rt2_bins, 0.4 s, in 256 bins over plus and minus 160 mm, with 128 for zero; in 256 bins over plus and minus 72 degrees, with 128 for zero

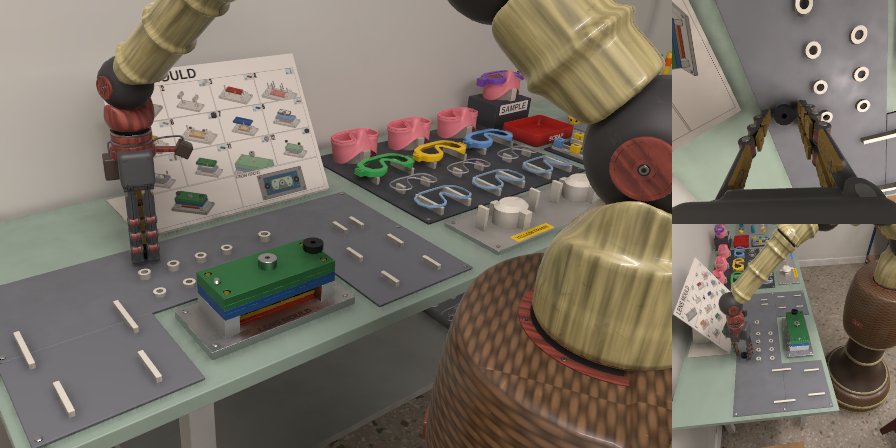R 755 -174 26, 0 0 -100, -70 72 0, 43. Base. Camera 108 604 573, 32 -83 -46, -93 -38 4

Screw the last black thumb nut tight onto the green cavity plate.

0 128 128 128 128 128 128 222 128 128 128
